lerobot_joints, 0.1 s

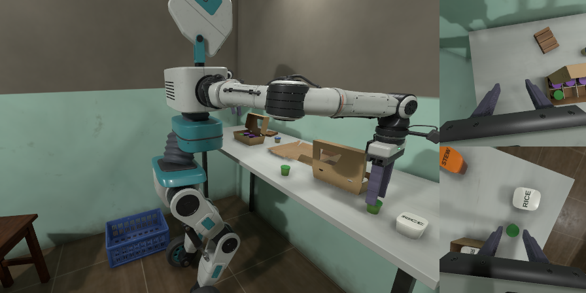R joints 104 87 -109 78 -88 85 -112, 374 -622 51, 0 0 -100, -98 -22 0, 56. L joints 91 76 -80 113 85 -89 40, 456 377 139, 25 1 -97, 5 -100 0, 70. Torso joints 308. Base. Camera -257 -946 390, 38 87 -31, 91 -41 -1
{"right_j1.pos": 103.9, "right_j2.pos": 87.4, "right_j3.pos": -108.9, "right_j4.pos": 77.6, "right_j5.pos": -88.5, "right_j6.pos": 85.4, "right_j7.pos": -112.5, "right_grip.pos": 44, "left_j1.pos": 90.8, "left_j2.pos": 76.0, "left_j3.pos": -80.2, "left_j4.pos": 113.0, "left_j5.pos": 85.0, "left_j6.pos": -88.6, "left_j7.pos": 39.7, "left_grip.pos": 55, "t1.pos": 308.4, "forward.pos": 0.0, "left.pos": 0.0, "turn_left.pos": 0.0}

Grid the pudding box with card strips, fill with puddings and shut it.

{"right_j1.pos": 102.7, "right_j2.pos": 87.4, "right_j3.pos": -109.4, "right_j4.pos": 77.1, "right_j5.pos": -87.6, "right_j6.pos": 83.5, "right_j7.pos": -113.5, "right_grip.pos": 44, "left_j1.pos": 90.8, "left_j2.pos": 76.0, "left_j3.pos": -80.2, "left_j4.pos": 113.0, "left_j5.pos": 85.0, "left_j6.pos": -88.6, "left_j7.pos": 39.7, "left_grip.pos": 55, "t1.pos": 308.4, "forward.pos": 0.0, "left.pos": 0.0, "turn_left.pos": 0.0}
